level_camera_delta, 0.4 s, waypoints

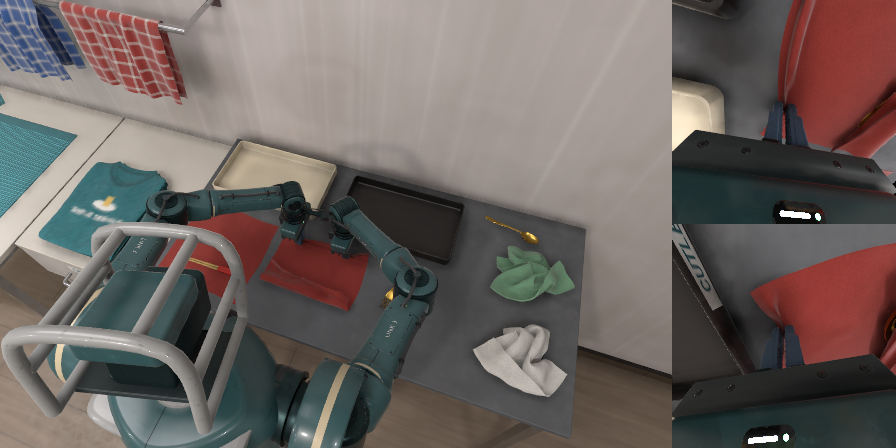R 1 1108 640, 2 100 0, -35 1 -94, 6. L -136 1108 690, 1 100 0, -34 1 -94, 6. Base. Camera 1122, -2 83 56, 100 3 0

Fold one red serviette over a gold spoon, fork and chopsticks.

R499502495500500500495 L498501496500500501495 B500500500
